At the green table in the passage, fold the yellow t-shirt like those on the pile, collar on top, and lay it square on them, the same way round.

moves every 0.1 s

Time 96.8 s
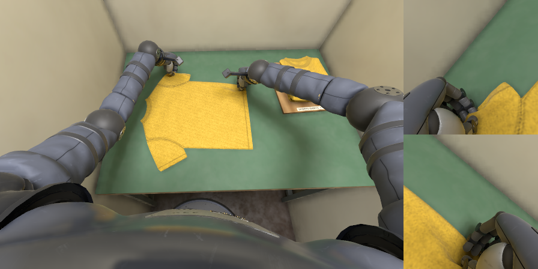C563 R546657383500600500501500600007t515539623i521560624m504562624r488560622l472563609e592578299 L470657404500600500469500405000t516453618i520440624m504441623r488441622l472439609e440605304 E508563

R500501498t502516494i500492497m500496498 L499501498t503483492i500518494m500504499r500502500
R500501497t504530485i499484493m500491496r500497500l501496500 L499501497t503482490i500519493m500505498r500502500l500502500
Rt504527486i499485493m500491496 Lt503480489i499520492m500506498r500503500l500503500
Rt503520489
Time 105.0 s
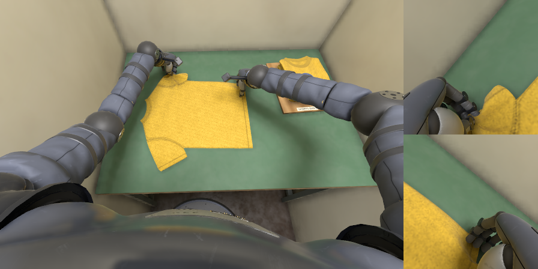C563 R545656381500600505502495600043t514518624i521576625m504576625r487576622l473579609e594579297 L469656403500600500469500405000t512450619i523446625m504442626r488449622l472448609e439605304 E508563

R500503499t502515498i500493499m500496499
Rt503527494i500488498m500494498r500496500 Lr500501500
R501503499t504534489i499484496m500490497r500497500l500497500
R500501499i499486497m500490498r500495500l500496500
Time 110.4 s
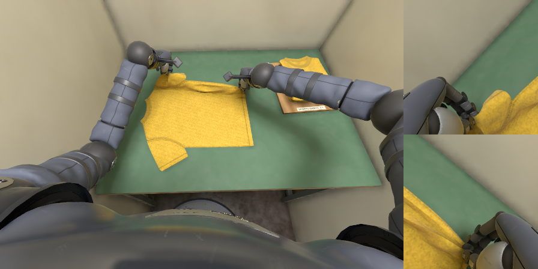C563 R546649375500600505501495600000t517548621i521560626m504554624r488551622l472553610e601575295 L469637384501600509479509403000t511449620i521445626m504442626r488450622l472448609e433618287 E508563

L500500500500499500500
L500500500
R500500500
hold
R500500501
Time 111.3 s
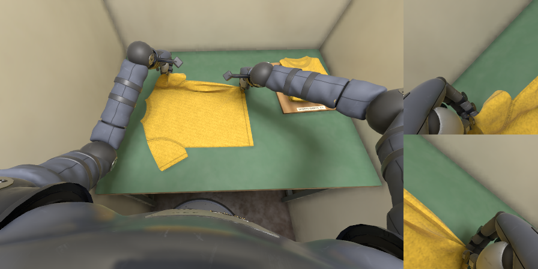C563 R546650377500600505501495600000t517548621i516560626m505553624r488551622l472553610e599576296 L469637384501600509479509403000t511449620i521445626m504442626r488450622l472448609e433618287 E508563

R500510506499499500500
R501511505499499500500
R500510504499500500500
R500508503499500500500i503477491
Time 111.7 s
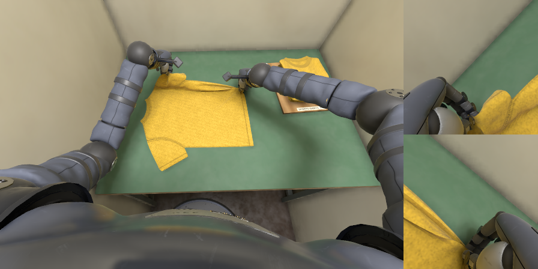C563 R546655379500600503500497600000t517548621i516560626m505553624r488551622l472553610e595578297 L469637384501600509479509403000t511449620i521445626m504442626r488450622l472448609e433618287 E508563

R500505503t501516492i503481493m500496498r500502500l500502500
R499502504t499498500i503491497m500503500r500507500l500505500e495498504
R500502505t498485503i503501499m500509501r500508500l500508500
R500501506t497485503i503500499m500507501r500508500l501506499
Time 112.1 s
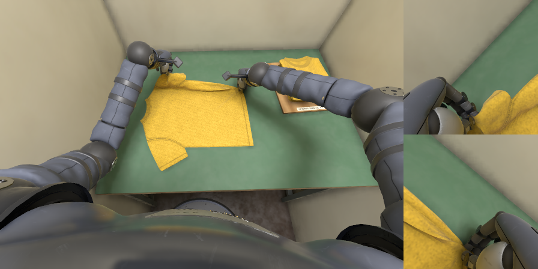C563 R546656381500600502500498600000t517544622i519559625m504556624r488556622l472557609e594577298 L469637384501600509479509403000t511449620i521445626m504442626r488450622l472448609e433618287 E508563

R500501506t497479502i503508499m499513501r500511500l500509500
R500500506t498484502i502505501m500505501r500506500
R500501505t499480500i500509500m500508500r500509500l500510500
R500501505t500486500i499505500m500503500r500505500l500507500
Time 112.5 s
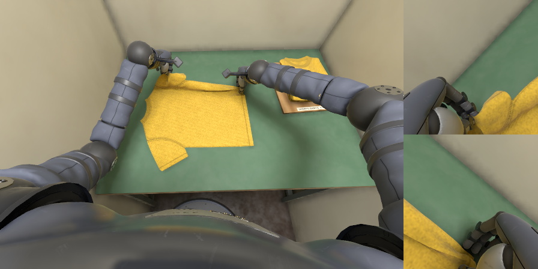C563 R545656384500600502500498600026t514525624i522566625m504567625r488566622l473567609e591578299 L469637384501600509479509403000t511449620i521445626m504442626r488450622l472448609e433618287 E508563

R500501505t500483499i499509500m500508500r500509500l500510500
R501500506t500489500i500505500m500505500r500506500l500506500
R500500506t500487499i500508500m500508500r500509500l500509500
R500500505t500492500
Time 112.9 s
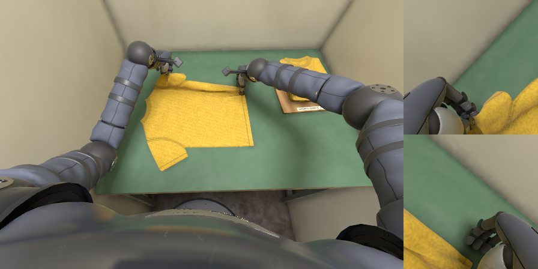C563 R546656386500600502500498600050t515509624i521574625m504574625r487575622l473577609e589578300 L469637384501600509479509403000t511449620i521445626m504442626r488450622l472448609e433618287 E508563

R500500503t500496500l500504500
R500498501t500501500
R500492502501500500500t500503501
R501486505502500500500t500506501
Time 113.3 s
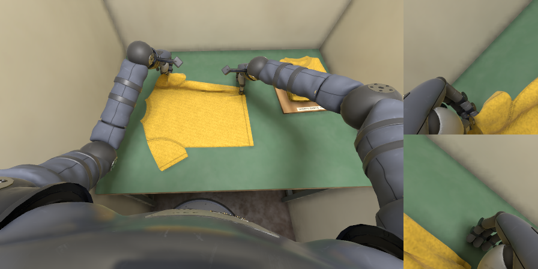C563 R545655387500600502500498600056t515506624i521578625m504578625r487579622l473581609e589577300 L469637384501600509479509403000t511449620i521445626m504442626r488450622l472448609e433618287 E508563

R501486510503500500500t500508501
R499490512t500505500i500495500m500495500r500495500l500496500
R499494510501500500500t500511500i500488500m500488500r500488500l500489500
R500497505t500512500l500489500
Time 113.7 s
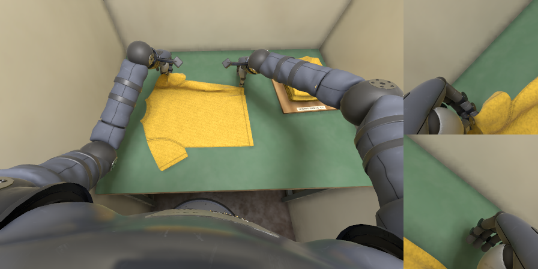C563 R546651392500600505500495600043t515514624i521573625m504573625r487574622l472576610e588576301 L469637384501600509479509403000t511449620i521445626m504442626r488450622l472448609e433618287 E508563

R500499502t500512500i500495500m500495500r500494500l500496500
Rt501503500i500498500m500498500r500497500l500497500
Rt501513497i500492498m500495499
Rt500502500i500499500m500499500
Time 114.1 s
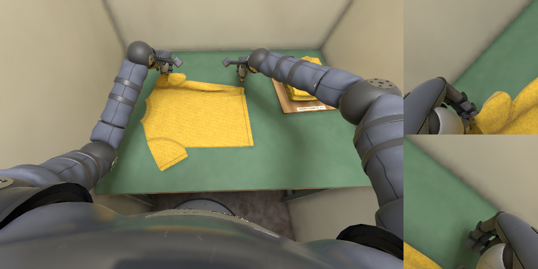C563 R545650392500600505500495600024t515526624i521565625m504566625r487567622l472569610e587576302 L469637384501600509479509403000t511449620i521445626m504442626r488450622l472448609e433618287 E508563

R500500499499500500500t500509498i500497499m500497499
R500499495496500500500t500497501i500503501m500501500
R500498491492500500500t500498501i500502501m500501500
R499499488489500500500e497492504
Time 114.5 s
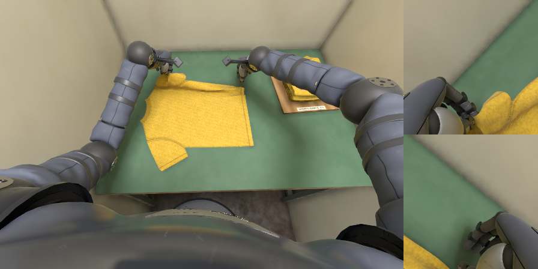C563 R546650390500600499500501600020t515529624i521565625m504565625r487566622l472569610e587575302 L469637384501600509479509403000t511449620i521445626m504442626r488450622l472448609e433618287 E508563

R498501487487500500500
R499503487486500500500
R499505488486500500500
R499507490488500500500
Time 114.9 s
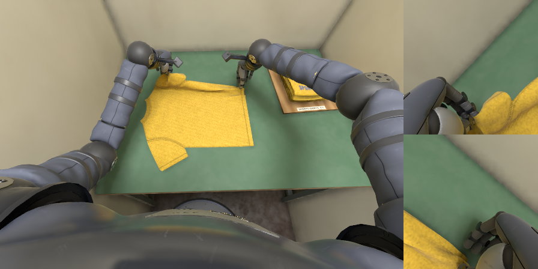C563 R545651384500598479500521598023t515528625i521566626m504566625r487566622l472569610e584573304 L469637384501600509479509403000t511449620i521445626m504442626r488450622l472448609e433618287 E508563

R499508493491500500500
R499508495
R500507497
R501505498
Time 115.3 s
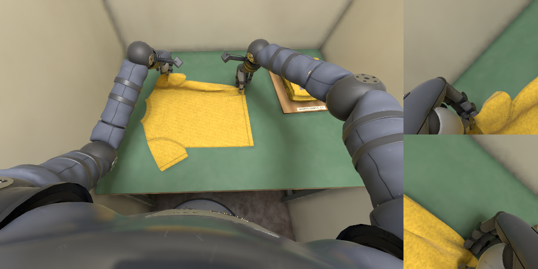C563 R545654381500596471500529596023t515528625i521566626m504566625r487566622l472569610e580575304 L469637384501600509479509403000t511449620i521445626m504442626r488450622l472448609e433618287 E508563

R500504499
R500502500
hold
R500501502
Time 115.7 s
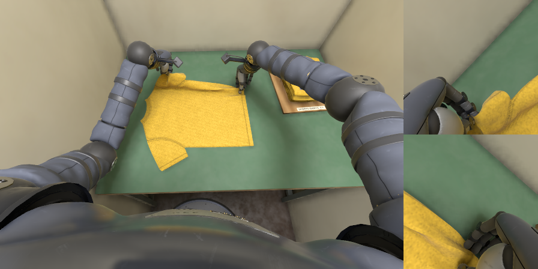C563 R545655381500596472500528596022t515528625i521565625m504566625r487566622l472569610e580576304 L469637384501600509479509403000t511449620i521445626m504442626r488450622l472448609e433618287 E508563

R500501505501500500500
R500501507503500500500
R501501508503500500500i501503500
R501501508503500500500
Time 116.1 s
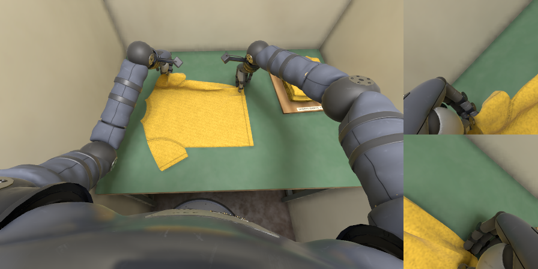C563 R545656384500597474500526597022t515528625i521564625m504565625r487566622l472569610e578576304 L469637384501600509479509403000t511449620i521445626m504442626r488450622l472448609e433618287 E508563

R500501509504500500500
R500501510504500500500i500503501
R500501510504500500500i500503501m500501501
R501501509504500500500i500503501
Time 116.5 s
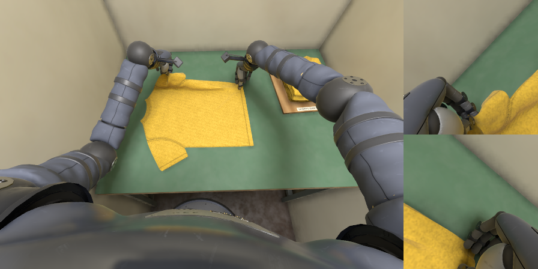C563 R545656388500598480500520598022t515527625i521565625m504566625r487566622l472569610e576577305 L469637384501600509479509403000t511449620i521445626m504442626r488450622l472448609e433618287 E508563

R501501508503500500500
R500501506503500500500i500503501
R500501505m500501500
Ri500503501
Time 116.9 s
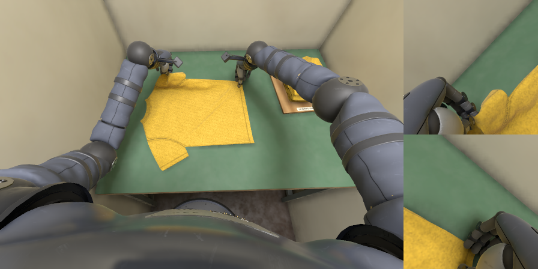C563 R545656391500599484500516599023t515527625i521565625m504566626r487566622l472569610e574577305 L469637384501600509479509403000t511449620i521445626m504442626r488450622l472448609e433618287 E508563

hold
Ri500504501
hold
R501501500501500499500
R501502500504500499500
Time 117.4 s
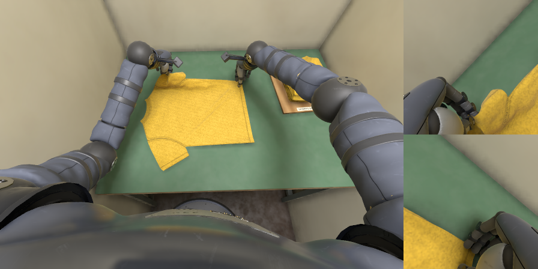C563 R545656392500599484500516599023t515528625i521565626m504566625r487566622l472569610e574577305 L469637384501600509479509403000t511449620i521445626m504442626r488450622l472448609e433618288 E508563

R501502500507500500500
R501502498509500500500e519497497
R501503498509500500500i500504500
R501503498510500500500
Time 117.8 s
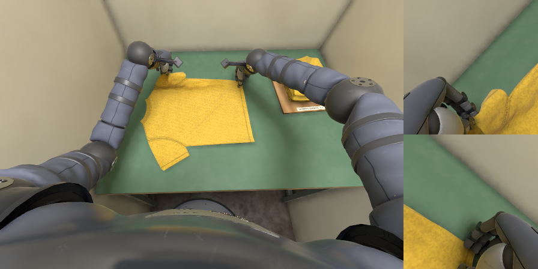C563 R545656392500600495499505600023t515528625i521566626m504566625r487566622l472569610e581577303 L469637384501600509479509403000t511449620i521445626m504442626r488450622l472448609e433618287 E508563

R500503497510500500500
R500504498507500501500i500499500
Rt500501500i500497500
hold
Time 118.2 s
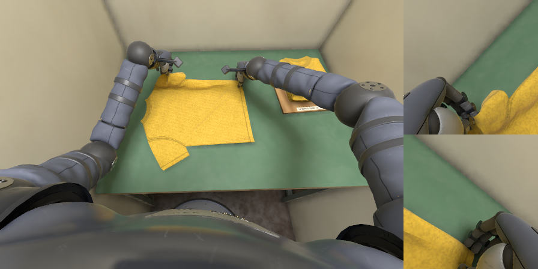C563 R545656392499600507499493600024t515527624i521568626m504566625r487566622l472569610e586578302 L469636384501600509479509403000t511449620i521445626m504442626r488450622l472448609e433618288 E508563

R500505500
hold
hold
R501505499t501503500i500497500m500497500r500498500l500497500
R501505498t501508498i500496499m500498499r500494500l500494500
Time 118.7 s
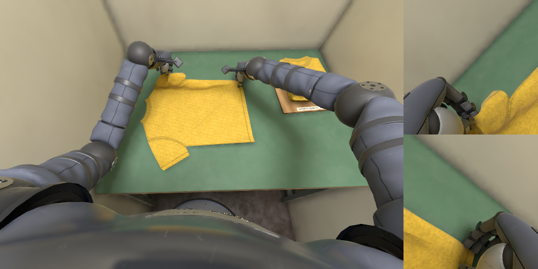C563 R545656392499600507499493600023t515528624i521566626m504566625r487566622l472568610e586577302 L469637384501600509479509403000t511449620i521445626m504442626r488450622l472448609e433618288 E508563

R501505498t502519494i500490497m500495498l500494500
R501505498t503529489i499485495m500493497r500495500l500495500
R501503498t504530486i499485494m500492497
R500501498t503521490i499488495m500493498r500498500
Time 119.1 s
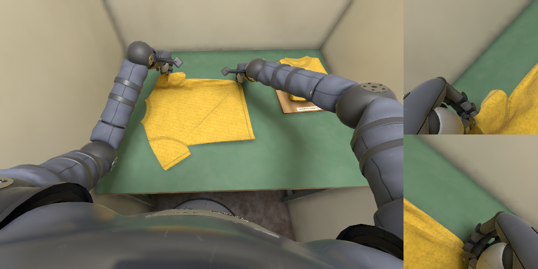C563 R545657390499600507499493600000t516544620i521558623m504559623r487560622l472561610e587578301 L469637384501600508479508403000t511449620i521445626m504442626r488450622l472448609e433618287 E508563

Rt503520490i500486495r500498500l500498500
R500501498t503520490m501495499r500498500
R500501498i499484494m501494498r500497500l500497500
Rt503519490i498483493r500497500l501497500
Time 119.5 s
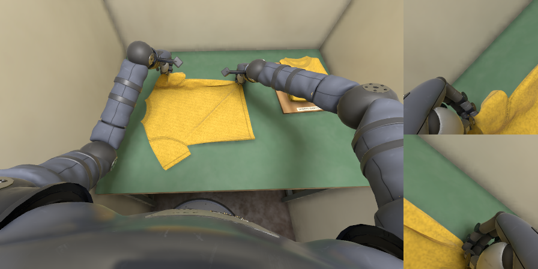C563 R545657390500600507500493600000t515549619i522558624m504558623r487558622l472560610e587578301 L469637384501600509479509403000t511449620i521445626m504442626r488450622l472448609e433618287 E508563

Ri498482493m500493497
Rr500498500
Rt504519490m500492498l500499500
Ri498482493r500498500l500498500
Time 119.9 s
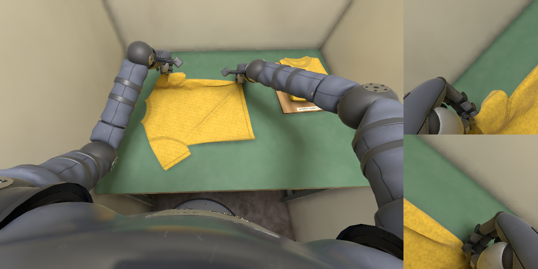C563 R545657390499600507500493600000t515550618i522557625m504557624r487555622l473557610e587578301 L469637384501600509479509403000t511449620i521445626m504442626r488450622l472448609e433618287 E508563

Rm501492497
Rt504518490i498481492m501491496r500498499l500498500
hold
hold
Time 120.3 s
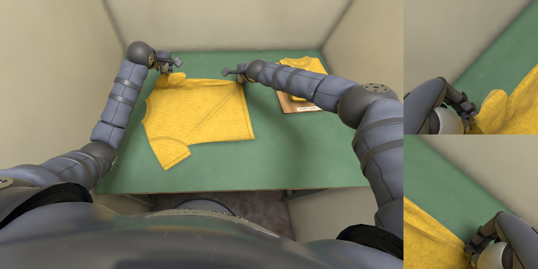C563 R545657390499600507499493600000t513551618i517557625m503557624r487552621l473554610e587578301 L469637384501600509479509403000t511449620i521445626m504442626r488450622l472448609e433618287 E508563

hold
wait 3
Le509503498
Le520506496
Le525507495
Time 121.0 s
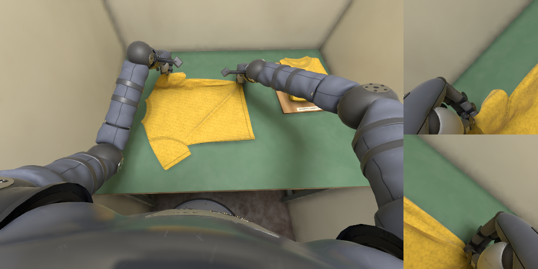C563 R545657390499600507499493600000t513551618i517557625m503557624r487552621l473554610e588578301 L469637384501600508479509403000t511449620i521445626m504442626r488450622l472448609e437619287 E508563

Le522505496
Rm501491496
hold
hold
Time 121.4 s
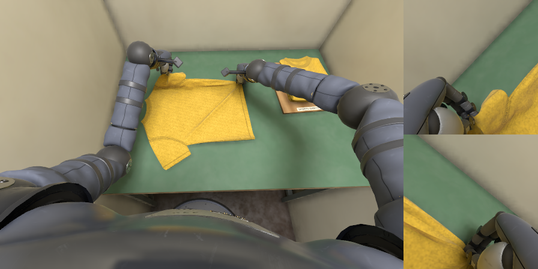C563 R545657390499600507499493600000t513551618i517557625m503557624r487552621l473554610e587578301 L469637384501600509479509403000t511449620i521445626m504442626r488450622l472448609e443620285 E508563

Ri502480492l500499500
Rt506519490
R502501500
R502498499m502491496r500499500 L500499497
R502494499t506520489i502479491m502490496l500499500 L500498493501499500500e494502495
R501490498 L501497490501498500500e490503494
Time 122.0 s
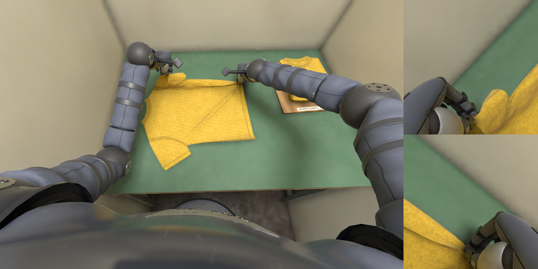C563 R545656389500600507500493600000t514551619i520557626m504557625r487552621l472553610e588577300 L469636382501600509480509402000t511449620i521445626m504442626r488450622l472448609e441621284 E508563

R501488497501499500500m501489495r500499500 L501497489e490503494
R501488497i495489495m501488495r500498500l500499500 L501497488500498499500e491503492
R501489496i495493496 L501498487501497499500e490503491
R501489495 L501500485e488503490
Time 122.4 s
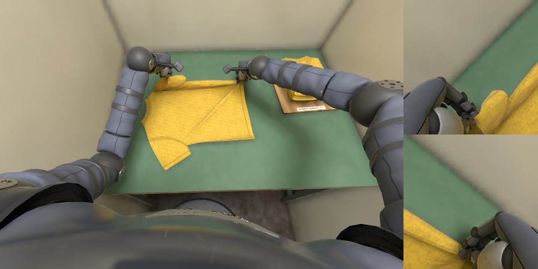C563 R545651388500600508499492600000t516556618i525546622m504557626r487550621l472552610e592575300 L470635378501599510483510402000t511449620i521445626m504442626r488450622l472448609e437622281 E508563

R501490494501500500500t503516490i496490495l500499500 L500500485501498500500e491504489
R501491493501499500500 L500501485501497500500
R502493492 L501502485500497500500
R501494491i495492497m500487494 L502503485500497499500
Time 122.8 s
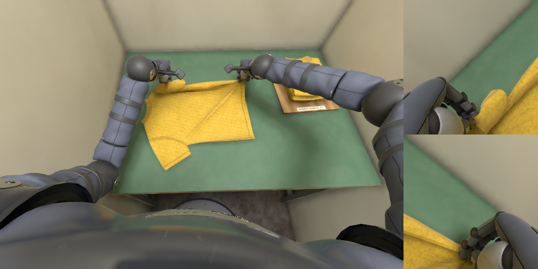C563 R546647385500600509498491600000t516556617i525545622m504558626r487549621l472551610e596573299 L470636371501599511487511402000t511449620i521445626m504442626r488450622l472448609e435624276 E508563

R501495490501499500500e509494497 L501504485501497500500
R501496490i495491496 L500505486501498500500
R501498490t504516491i497489494r500499500l500499500 L500506487501498500500
R501501490i498488493 L500506488501498500500
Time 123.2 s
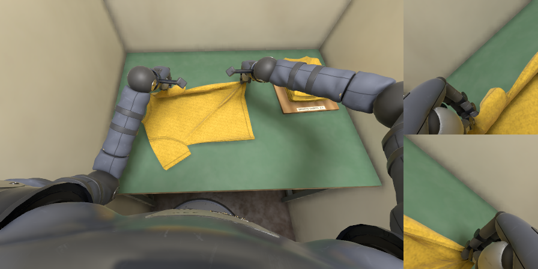C563 R547646381500599510497490599000t512556617i519547623m501557626r487549621l472551610e600571297 L470638365501599513491513401000t511449620i521445626m504442626r488450622l472448609e435627269 E508563

R501501491 L501506490501498500500
R502501492500499500500m504486493 L501506491500498500500
R501501494t506516490i498490495 L500505492
R500501496
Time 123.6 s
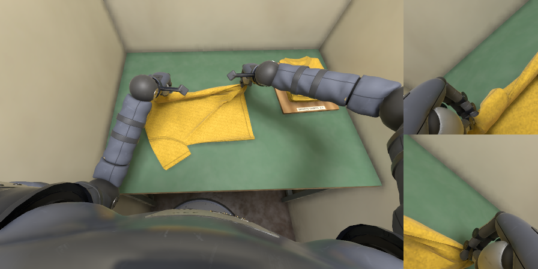C563 R547646377500599510496490599000t514557617i522545622m503559628r487548621l472550610e603572295 L470640360501599513493513401000t511449620i521445626m504442626r488450622l472448609e435628264 E508563

hold
hold
hold
hold
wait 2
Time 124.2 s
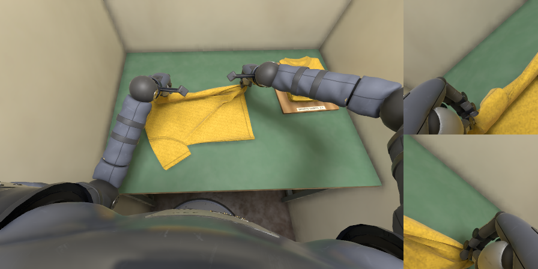C563 R547646377500600510496490599000t514557617i522545622m504559628r487548621l472550610e603572295 L470641360501599513493513401000t511449620i521445626m504442626r488450622l472448609e435628264 E508563

R500500497501500500500 L500502496501499500500
R501501495502500500500 L500503492
R501502493502500500500 L501505489502500500500
R501503492502500500500 L501506488
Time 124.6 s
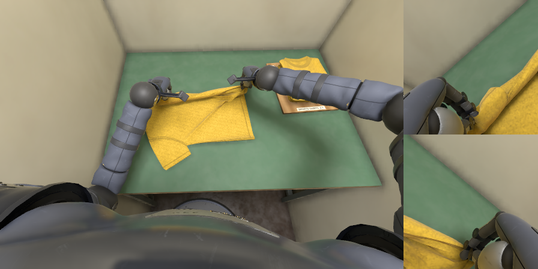C563 R547647375499599512496487599000t514557617i522545622m504559628r487548621l472550610e604573294 L470642357501599515494515401000t511449620i521445626m504442626r488450622l472448609e434629260 E508563

R501505491503500500500 L500509487502500500500
R501506491503500500500 L500510488
R501506492503500500500 L500512489502500499500
R501507493503500501500 L500512491
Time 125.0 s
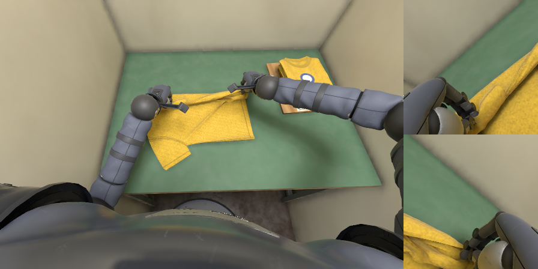C563 R548649371500599517496483598000t514557617i522545622m504559628r487548621l472550610e607576291 L470647352502598518494518402000t511449620i521445626m504442626r488450622l472448609e433630253 E508563

R501507494503500501500 L500513492502500500500
R501507495502500500500 L501513494
R500507497502500500500 L500512496501500500500
R500506497 L500510497501500500500
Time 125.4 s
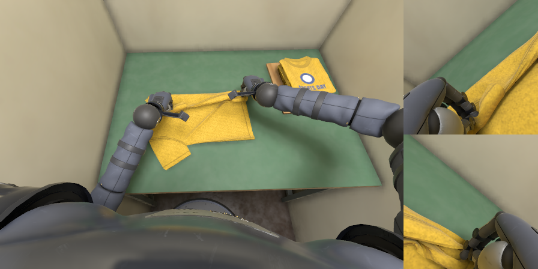C563 R548653369499598520496480598000t514557617i522545622m504559628r487548621l472550610e608579288 L471652350501598520493520402000t511449620i521445626m504442626r488450622l472448609e432630247 E508563

R500504498501500500500 L500505498501500500500
hold
L500500500
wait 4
L499499500
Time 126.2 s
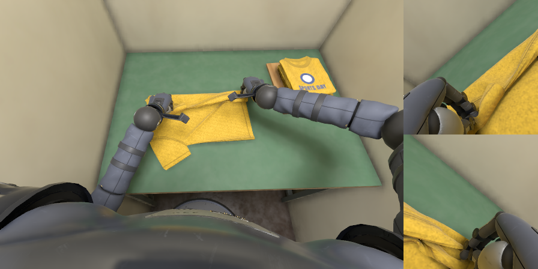C563 R548653369499598521496479598000t514557617i522545622m504559628r487548621l472550610e608580288 L471653349501598521493521402000t511449620i521445626m504442626r488450622l472448609e432630246 E508563

hold
hold
hold
R500497502 L500496504
R500495504 L500492507
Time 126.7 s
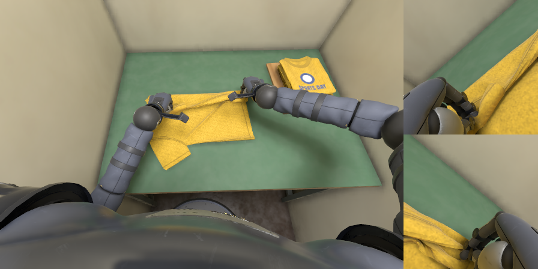C563 R548653370499598521496479598000t514557617i522545622m504559628r487548621l472550610e608580288 L470652350501598521493521402000t511449620i521445626m504442626r488450622l472448609e432630247 E508563

R499494507499500500500e498492506 L499490510
R499493508 L499489512499500500500
R499493509499500500500 L499489514
R500494509499500500500 L499489515499500500500
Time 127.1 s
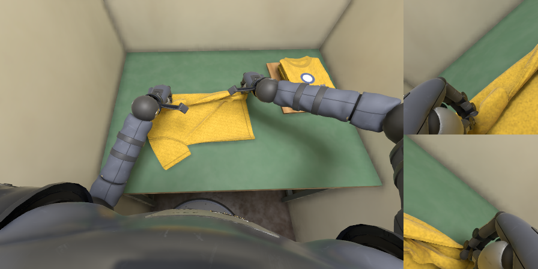C563 R548650373499598520496480598000t514557617i522545622m504559628r487548621l472550610e607577290 L470647355501598520493520402000t511449620i521445626m504442626r488450622l472448609e433630254 E508563

R500495510 L499491516
R499496511499500500500 L499493516499500500500
R498498511 L499495516
R499499510 L499497515499500500500
